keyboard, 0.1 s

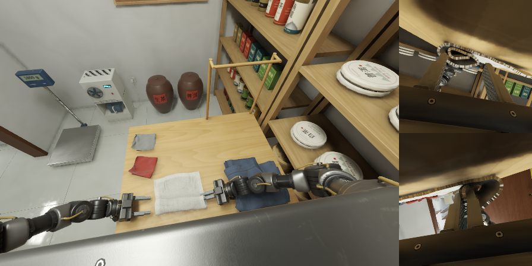R 19 795 170, -90 40 -15, 16 -1 -99, 7. L -252 791 130, 89 43 14, -21 11 97, 56. Base. Head -9 54. Camera 1623, 0 81 58, 100 0 0

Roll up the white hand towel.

R> x2 L> f1 i2 e1
